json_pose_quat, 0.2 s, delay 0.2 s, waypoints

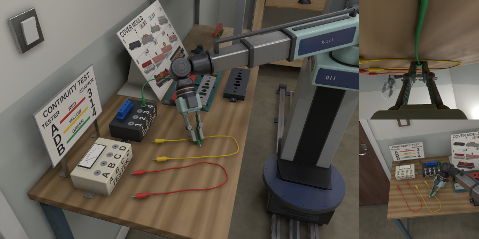R 547 -487 21, 53 42 -74, -62 78 0, 13. Base. Camera 1261 -314 661, -75 -24 -61, -30 95 -1
{"arm": {"position": [0.547, -0.487, 0.021], "rotation": [0.341, -0.307, 0.881, 0.117], "gripper": 0.013}, "base": [0.000, 0.000, 0.000]}

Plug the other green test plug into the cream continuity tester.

{"arm": {"position": [0.546, -0.490, 0.027], "rotation": [0.341, -0.311, 0.879, 0.118], "gripper": 0.000}}
